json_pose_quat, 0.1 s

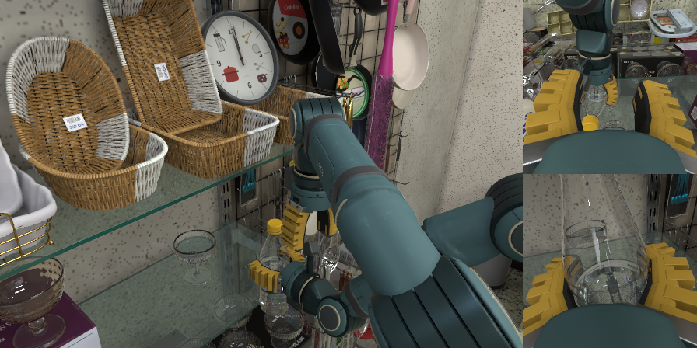R 695 10 128, 100 -10 1, -10 -100 0, 54. L 560 53 278, 0 0 -100, 19 98 0, 50. Camera 217 520 661, 63 -65 -43, -72 -70 -1
{"right": {"position": [0.695, 0.010, 0.128], "rotation": [0.036, 0.704, -0.034, 0.708], "gripper": 0.054}, "left": {"position": [0.560, 0.053, 0.278], "rotation": [0.001, 0.097, 0.995, 0.000], "gripper": 0.050}}

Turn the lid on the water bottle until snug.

{"right": {"position": [0.748, -0.001, 0.133], "rotation": [0.010, 0.708, -0.009, 0.706], "gripper": 0.041}, "left": {"position": [0.551, 0.066, 0.283], "rotation": [0.000, 0.097, 0.995, 0.000], "gripper": 0.049}}
